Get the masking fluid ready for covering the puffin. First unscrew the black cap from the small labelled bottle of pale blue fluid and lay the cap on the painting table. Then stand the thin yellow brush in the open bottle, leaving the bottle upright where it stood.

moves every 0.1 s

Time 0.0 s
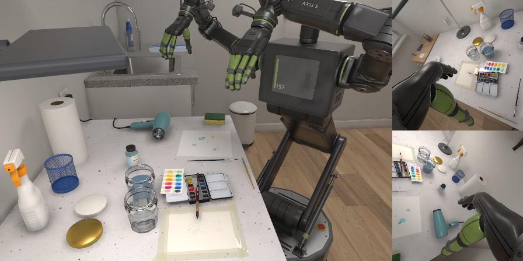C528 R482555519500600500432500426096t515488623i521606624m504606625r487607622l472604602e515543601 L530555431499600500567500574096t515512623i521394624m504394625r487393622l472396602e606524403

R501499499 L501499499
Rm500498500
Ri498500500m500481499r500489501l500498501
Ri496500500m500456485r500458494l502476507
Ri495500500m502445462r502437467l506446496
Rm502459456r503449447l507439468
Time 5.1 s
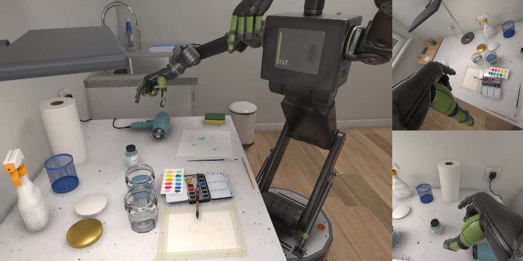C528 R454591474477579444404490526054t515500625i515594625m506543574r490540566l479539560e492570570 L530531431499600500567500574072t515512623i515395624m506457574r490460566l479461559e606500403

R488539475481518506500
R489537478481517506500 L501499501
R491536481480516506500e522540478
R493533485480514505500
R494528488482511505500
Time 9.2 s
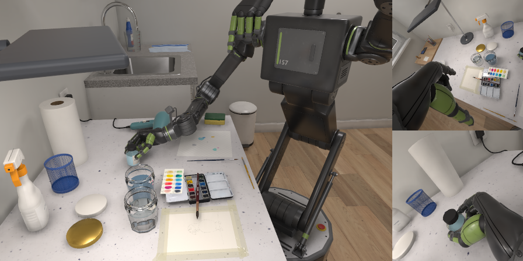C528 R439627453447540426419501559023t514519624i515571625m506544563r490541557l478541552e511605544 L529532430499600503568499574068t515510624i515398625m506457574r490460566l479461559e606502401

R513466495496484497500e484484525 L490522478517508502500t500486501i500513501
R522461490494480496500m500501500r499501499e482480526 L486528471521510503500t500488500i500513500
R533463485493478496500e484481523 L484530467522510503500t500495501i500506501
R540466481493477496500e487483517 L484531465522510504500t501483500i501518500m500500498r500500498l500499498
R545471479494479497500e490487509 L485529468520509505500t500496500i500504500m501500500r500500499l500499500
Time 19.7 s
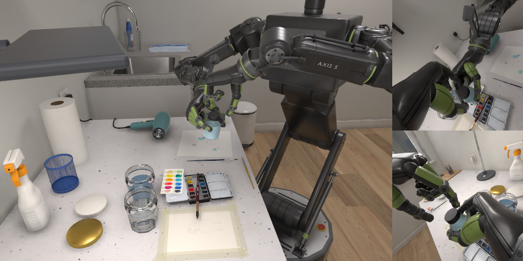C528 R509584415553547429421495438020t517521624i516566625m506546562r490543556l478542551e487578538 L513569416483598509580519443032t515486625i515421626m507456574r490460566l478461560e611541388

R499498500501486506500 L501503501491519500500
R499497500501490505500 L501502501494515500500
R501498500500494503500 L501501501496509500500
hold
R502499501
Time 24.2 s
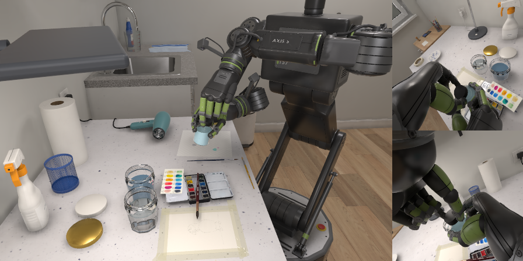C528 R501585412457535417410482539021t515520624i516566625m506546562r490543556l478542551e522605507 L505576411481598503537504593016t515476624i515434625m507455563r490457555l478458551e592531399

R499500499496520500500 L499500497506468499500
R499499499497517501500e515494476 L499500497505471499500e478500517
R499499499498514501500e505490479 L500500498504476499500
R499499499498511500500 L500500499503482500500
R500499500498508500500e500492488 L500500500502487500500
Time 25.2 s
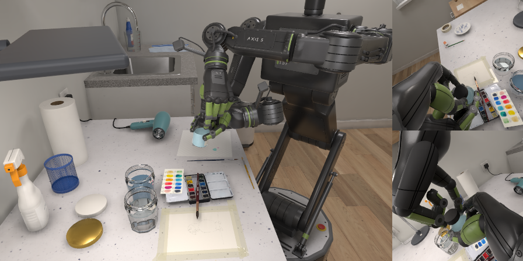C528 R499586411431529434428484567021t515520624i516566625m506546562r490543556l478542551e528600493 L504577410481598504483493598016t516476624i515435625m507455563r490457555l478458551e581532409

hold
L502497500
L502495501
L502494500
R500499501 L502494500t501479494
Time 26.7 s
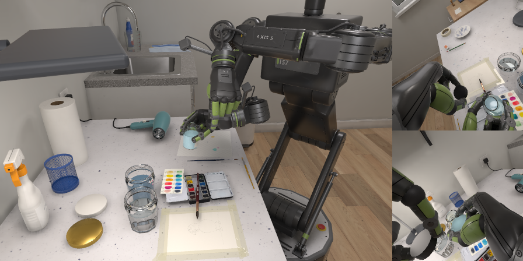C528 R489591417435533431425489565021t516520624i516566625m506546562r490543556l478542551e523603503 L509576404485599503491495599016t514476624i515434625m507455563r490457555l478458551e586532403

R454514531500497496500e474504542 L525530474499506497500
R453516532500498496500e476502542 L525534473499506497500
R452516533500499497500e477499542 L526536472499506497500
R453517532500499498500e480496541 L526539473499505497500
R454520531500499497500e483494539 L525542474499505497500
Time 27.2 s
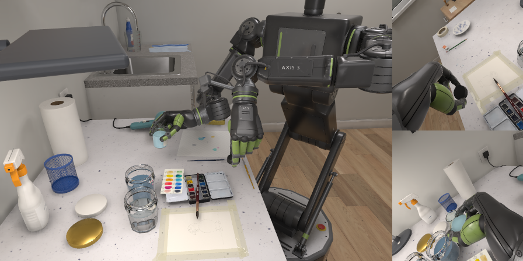C528 R464601435440537429422494562021t516520624i516566625m506546562r490543556l478542551e511604527 L522595389492600502501498600016t514476624i515434625m507455563r490457555l478458551e601540393

R456523530500499497500e486493536 L523544474499505497500
R457526530500500497500e488493533 L523548474499505497500
R462530527500500498500e492494526 L521549478499506497500
R469532522500500498500 L518547482499506497500
R479532515500500498500e507505509 L512542487499505498500e505518501
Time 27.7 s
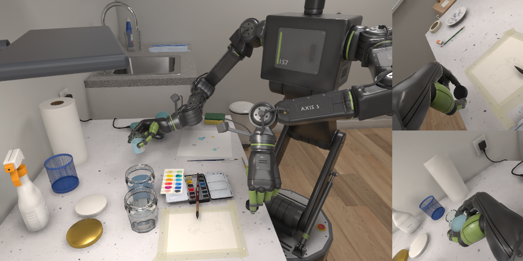C528 R442617450443539428421499562021t516520624i516566625m506546562r490543556l478542551e506601543 L533622375498600501512499599016t514476624i515434625m507455563r490457555l478458551e611552389

R489528509500500498500e516513501 L507533493499504499500e500514503
R496522504e516513497 L503520498499503499500
R500514502i502485495e511509496 L502510500
R501510500e507505496 L501504500
R502508500 L501503501t503479494
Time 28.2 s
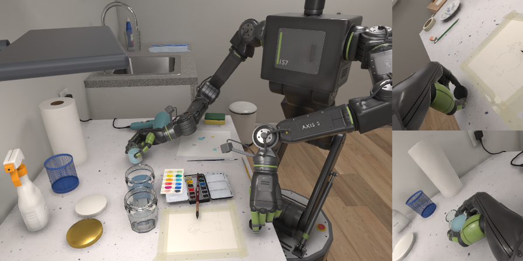C528 R439629453444540428421500561021t516520624i516566625m506546562r490543556l478542551e512606542 L535633373500600500516500599016t514476624i515434625m507455563r490457555l478458551e611557390

hold
R501500500
hold
hold
hold
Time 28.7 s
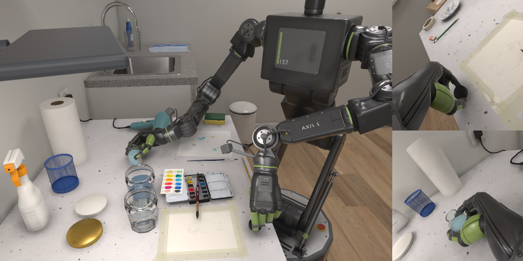C528 R439630453444540428421500562021t517520624i516566625m506546562r490543556l478542551e513606542 L535633373500600500516500599016t515476624i515434625m507455563r490457555l478458551e610557390

L501501500
L501504500
L501505500
L501505500
R501499500 L501499500
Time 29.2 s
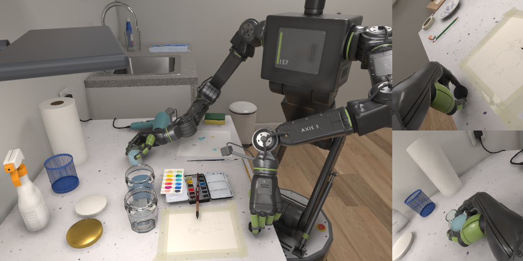C528 R439630453444540428421500562020t517520624i517566625m506546562r490543556l478542551e513606542 L535635373500600500516500599016t515476624i515434625m507455563r490457555l478458551e610558391

L501499501
hold
hold
hold
hold
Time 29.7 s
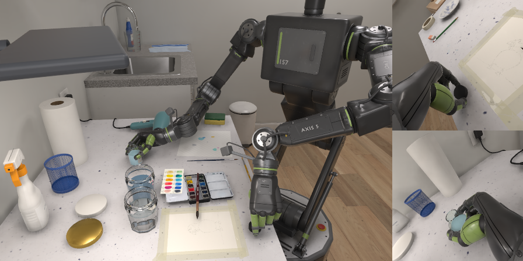C528 R439630453444540428421500562020t517520624i517566625m506546562r490543556l478542551e513606542 L535635373500600500516500599016t515476624i515434625m507455563r490457555l478458551e610558391

Rt499518496
Rt499517496i500488497
Rt499506500i499502501m500500502
Rt499487502i499518502m500497504r500499502l501499501
Rt498475501i499533500m500498509r500497506l500499501
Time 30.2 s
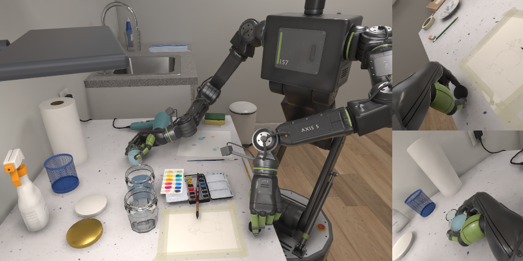C528 R439630453444540428421500561025t516519625i515571626m506545564r490543556l478542551e513606542 L535635373500600500516500599016t515476624i515434625m507455563r490457555l478458551e610558391

Rt499470498i500530499m500499509r500498508l501497505
Ri501518498m500500507l500499505 Lt501480494
Rt500490497i500509497r500500504l501499504
Rm500500502
Rr500500502l500500502
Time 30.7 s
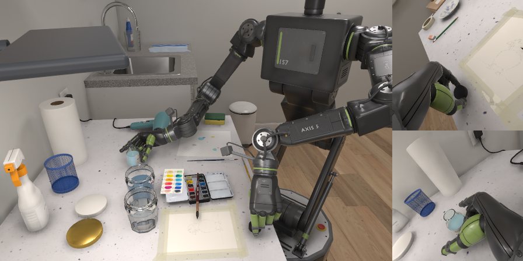C528 R439630453444540428421500562069t515489623i515601625m506543574r490540565l479539557e513606542 L535635373500600500516500599016t515476624i515434625m507455563r490457555l478458551e610558391

Rt500499500r500500501l500500502
hold
Rl501500501
hold
R501497502t500507501i500494500 Lt500486497i502514496
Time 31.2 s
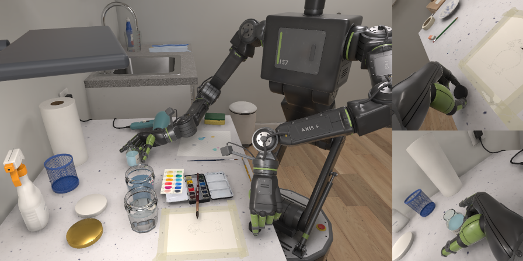C528 R439630453444540428421500562070t515488623i515601625m506544574r490541566l479539559e513606542 L535635373500600500516500599016t515476624i515434625m507455563r490457555l478458551e610558391

R505491507501497502500t500512501i500489500l500500501 Lt500496499i501504499
R508485512502493504500t500514501 Lt500501500i500499500
R510480512504486506500t500511497i500489491 Lt500503500i500496500
R510477510506480508500t500511491i501488483 L501496500t500505500i500494500m500500501
R513477508506477510500t500513483i501489484e481473539 L503485500t500515500i500482500m500501505r500501502l500501501
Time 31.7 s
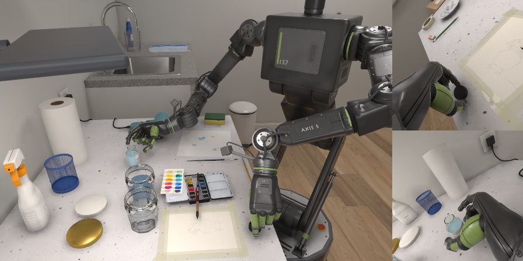C528 R443622457455541421411490545041t515507621i515582617m506544574r490541566l479539560e509601556 L535634373500600500516500599022t515479624i515430625m507455563r490457555l478458551e610558391

R516477506506476510500i501491491 L506472500t500511500i500485500m500502507r500502506l501502505
R519479504506476510500t501511491i501490498 L514464500t500506500i500491500m500501507r500502504l500501504
R520480503505475510500t501510497i501489500 L521461500i500499500m499500506r500502506l501501506
R522482501505475510500t502510499i501494500e493476524 L528461499r500501505e528476491
R524484500504475510500t501509499i501495499e496481518 L531463500m500500503l501501504
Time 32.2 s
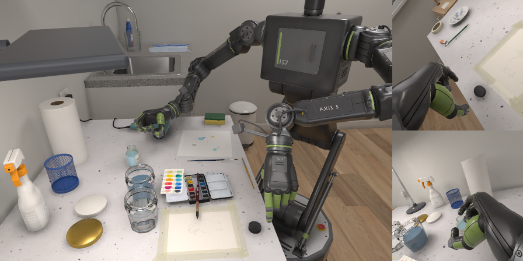C528 R454612458486545412405470499017t517524607i517567608m506544574r490541566l479539560e502585573 L543616373499600500516500599038t515489624i515417626m506456573r490460563l479461557e621548386

R527486498504475510500t500503500i500499499e499486514 L532465500l500500502
R528487497504475510500t499496499i501495498m500500499r500500499l500500499e500491510 L530467499m500500501r500500502
R529489495503475509500t500499500i500498500m500500501r500499500l501500500 L525472499
R530491494503475509500t501502500m500500501 L518479500
R531492494503475509500m500500501 L509488500
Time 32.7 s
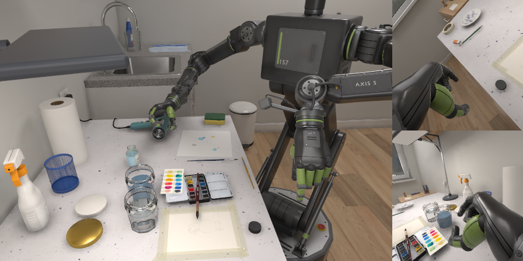C528 R470606456518553417423456455012t517527607i518564607m506543575r490540566l479539560e502580578 L557601373499600500516500599038t515489624i515417626m506457574r490460566l479461559e636539384

R532494493502474509500t500500499i500499500
R533496491502474510500t500504498i501495498m500500498r500501498l500500499
R534497490501475510500t500501500i500499500m500500499r500501500l499500500
R535498490501475510500t500503499i500498499r500500499l500500499
R536500490501474510500t500500501i499503501m500500501r500500501l500500501e493508477
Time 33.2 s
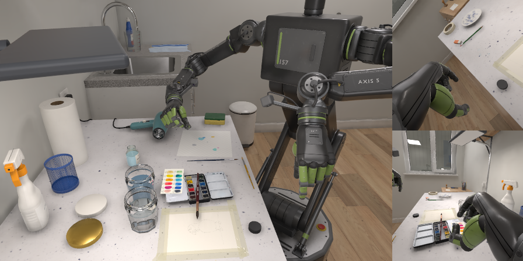C528 R489605451544562435461447424007t518530606i518562607m506543573r490540565l478539559e498581572 L558600372500600500516500599038t515489624i515417626m506456574r490460566l479461559e637539384

R535501489501475510500e493508474 L501499501
R535503489501475510500e493508470
R534503489501475510500e493507467
R535505488501475510500
R534506488500475511500
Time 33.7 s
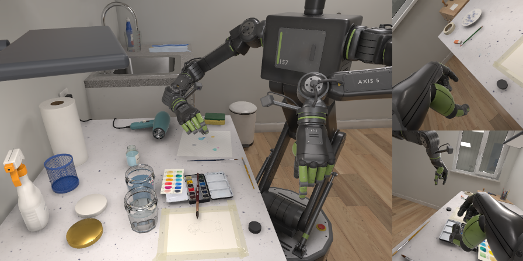C528 R508608445556573460510447416008t518530606i518564608m506543574r490540566l479539560e494585555 L558600373500600500516500599038t515489624i515417626m506456574r490460566l479461559e637539384

R533507488500475511500
R532509489500476512500
R531510489500476512500
R530510489499476512500
R529511490499476512500
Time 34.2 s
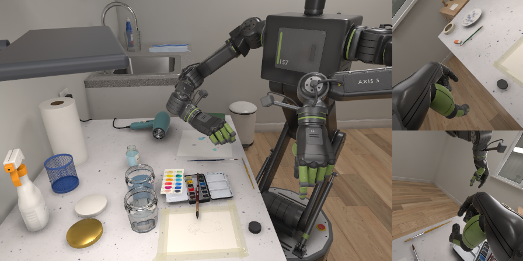C528 R525614438551585486558455432008t518530606i518564608m506543574r490540566l479539560e493587533 L558600373500600500516500599038t515489624i515417626m506456574r490460566l479461559e637539384

R526513491500476512500
R524514492499477513500
R522515493499477514500
R520516494499477514500
R517516494499477514500
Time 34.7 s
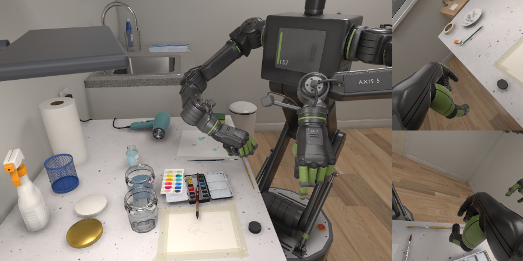C528 R536623434530595505590473466008t518530606i518564608m506543574r490540566l479539560e496584511 L558600372500600500516500599038t515489624i515417626m506456574r490460566l479461559e637539384

R515517495499478514500
R511517497499480514500
R508516499499482513500
R505513500499485511500
R503509501500489508500
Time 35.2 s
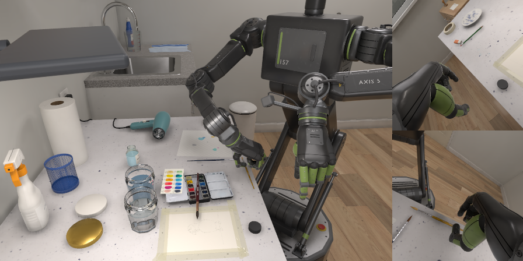C528 R541632432503599511600497501008t518530606i518564608m506543574r490540566l479539560e502580496 L558600372500600500516500599038t515489624i515417626m506456574r490460566l479461559e637539384

R501504502500495504500
hold
hold
hold
hold
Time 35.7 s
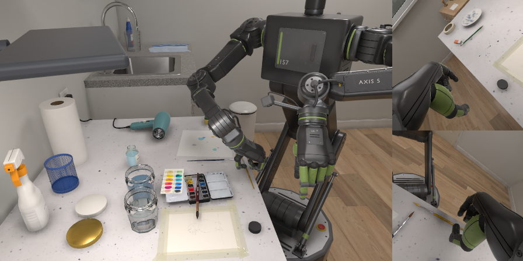C528 R541634432499599511600500506008t518530606i518564608m506543574r490540566l479539560e503580494 L558600372500600500516500599038t515489624i515417626m506456574r490460566l479461559e637539384

hold
hold
R500499502 L499498502
hold
hold
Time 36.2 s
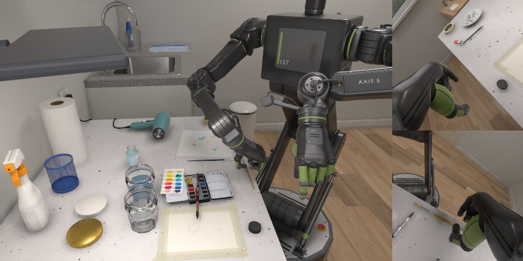C528 R541634432499599511600500506008t518530606i518564608m506543574r490540566l479539560e503580494 L558600373500600500516500599038t515489624i515417626m506456574r490460566l479461559e637539384

hold
R499500502
R499502503
R499504504
R500504504500501500500
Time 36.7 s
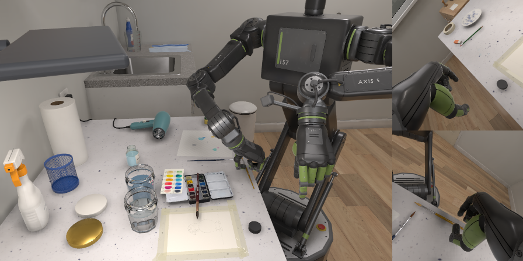C528 R540635433499599511600500506008t518530606i518564608m506543574r490540566l479539560e503580495 L558600373500600500516500599038t515489624i515417626m506456574r490460566l479461559e637539384

R500504504
R499504504
R499504503
R500504502
R500505501
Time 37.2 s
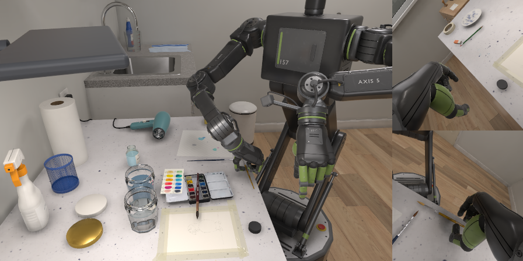C528 R540638434499599511600500505008t518530606i518564608m506543574r490540566l479539560e503582496 L558600373500600500516500599038t515489624i515417626m506456574r490460566l479461559e637539384

R500505501
R500505501
R500504501
R500504501
R500505501
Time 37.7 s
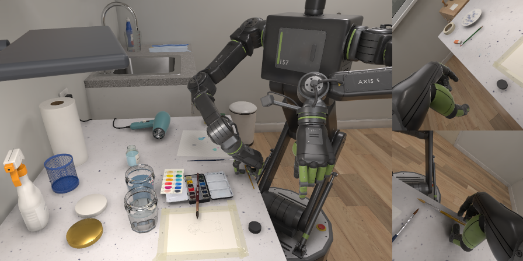C528 R540641434499599511600500505008t518530606i518564608m506543574r490540566l479539560e504583496 L558600373500600500516500599038t515489624i515417626m506456574r490460566l479461559e637539384

hold
R500499502
hold
hold
R500499501
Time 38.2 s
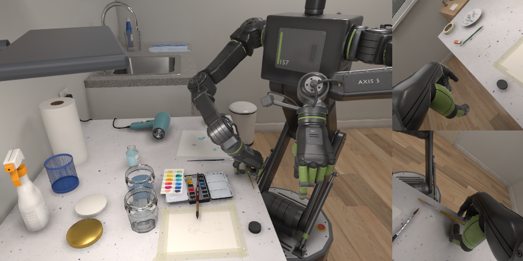C528 R540641434499599511600500505008t518530606i518564607m506543574r490540566l479539560e504583496 L558600372500600500516500599038t515489624i515417626m506456574r490460566l479461559e637539384

hold
hold
Rt500505500i501495500
hold
R500500502
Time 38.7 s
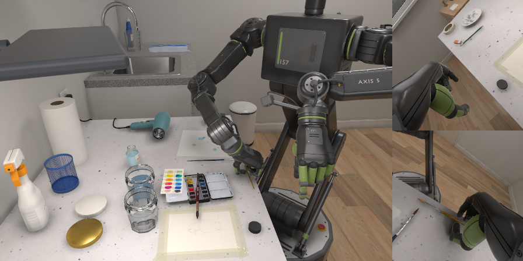C528 R540641434499599511600500505003t518533606i518560608m506543574r490540566l479539560e504583496 L558600373500600500516500599038t515489624i515417626m506456574r490460566l479461559e637539384

Ri500495500
Rt500501500
R500500501t500501500i500496500
R500501501t500502500i501496500
Rt500503500i501496500
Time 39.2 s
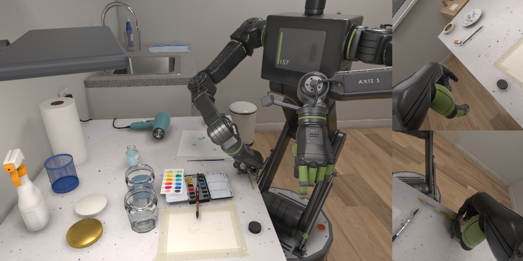C528 R540641434499599511600500505000t518536606i519555607m506543574r490540566l479539560e504583496 L558600373500600500516500599038t515489624i515417626m506456574r490460566l479461559e637539384

hold
R499500502t500499500i499500500
Rt500502499i500498499m500500498r500500498l500500498
Rt500502498i500497498m500500497r500500497l501500497
R500500501t500503499m500500497
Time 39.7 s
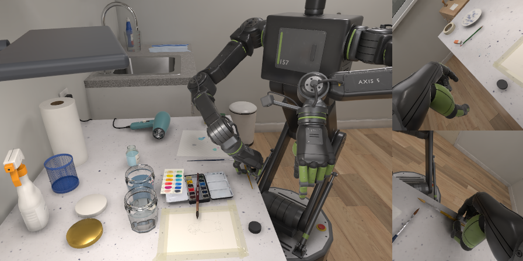C528 R540641434499599511600500505000t518537606i519553607m506543572r490540564l479539558e504583496 L558600373500600500516500599038t515489624i515417626m506456574r490460566l479461559e637539384

Rm500500497r500500497l501501497
Rm500500497r500500497
Rm500500497l500500498
Rm500500497r500500497l500500498
R500497501
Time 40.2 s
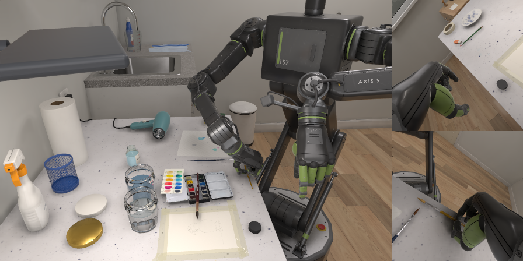C528 R540641434499599511600500505000t518537605i519553607m506543568r490540560l479540555e504583496 L558600373500600500516500599038t515489624i515417626m506456574r490460566l479461559e637539384

R500493501m500500497r500501498l500501498
R499485501498501500500
R497476502494502500500
R491468502489502501500i501496499m500501499r500501499l500501499
R483461502484503501500
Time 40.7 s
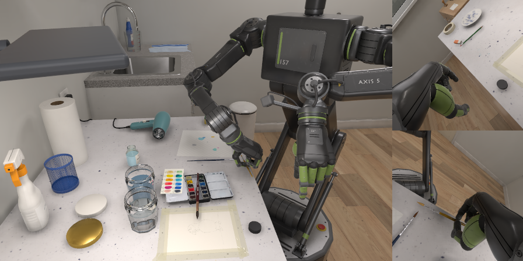C528 R538631434498600502600502503000t518537606i519553607m507544565r490541558l478541553e498580501 L558600372500600500516500599038t515489624i515417626m506456574r490460566l479461559e637539384

R475459502482504501500
R468461502482503501500t500504498r499501499
R462464501483503501500
R458468502484503501500
R456473502486502501500
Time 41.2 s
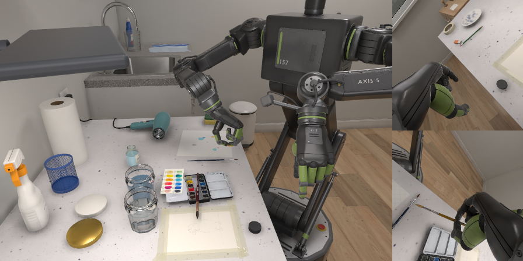C528 R520611434494595470600505495000t517537606i520552608m507544564r490542557l478542552e487573518 L558600373500600500516500599038t515489624i515417626m506456574r490460566l479461559e637539384

R454476501486502501500
R453478501486502501500
R452481502487502501500
R451483502488502501500
R450484502488502501500
